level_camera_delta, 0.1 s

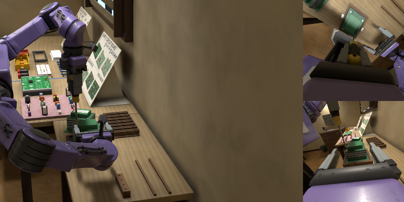R -194 669 1529, -27 0 96, 96 0 27, 94. L -256 550 1594, 0 100 0, 58 0 -81, 32. Base. Camera 1591, 1 35 94, 100 -2 0

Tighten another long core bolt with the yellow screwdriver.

R500500500 L500500499500430500468 B500500500
